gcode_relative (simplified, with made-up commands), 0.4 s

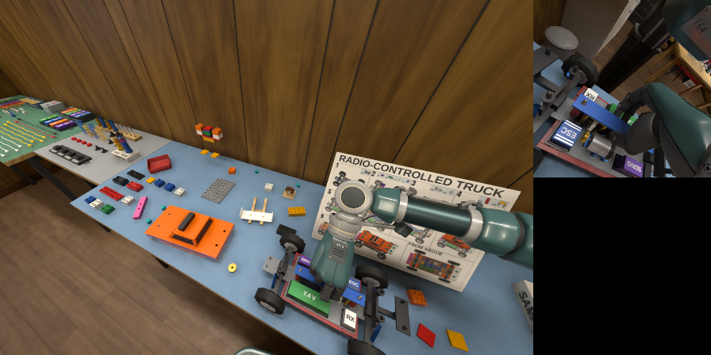R 304 -101 920, -5 1 -100, -97 23 5, 20, tips 16 28 124, 24 63 125, 6 63 125, -10 43 56, -22 42 51. Base. Camera 135 14 1394, 72 16 -67, 21 -98 0

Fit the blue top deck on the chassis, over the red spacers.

G91 G1 X0.0 Y0.0 Z0.0 A0.0 B0.0 C0.0 S25.6
M100 (thumb) 0.0 -12.5 3.2
M100 (index) 1.0 7.5 1.2
M100 (middle) 0.1 7.5 2.3
